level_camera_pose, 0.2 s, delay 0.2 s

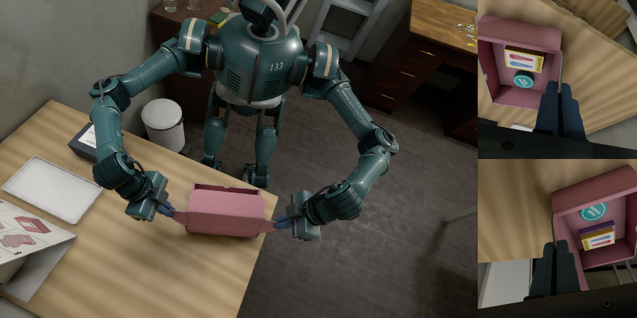R -109 661 208, 43 90 -10, 20 1 98, 2. L 186 657 183, -44 90 0, -8 -4 -100, 2. Base. Camera 1632, 10 86 50, 99 -12 0
R473665302543590490520501598002 L546664296456590500492496400002 B500500500

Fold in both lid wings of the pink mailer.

R476666308535589471561502579004 L546665301458589481536497407004
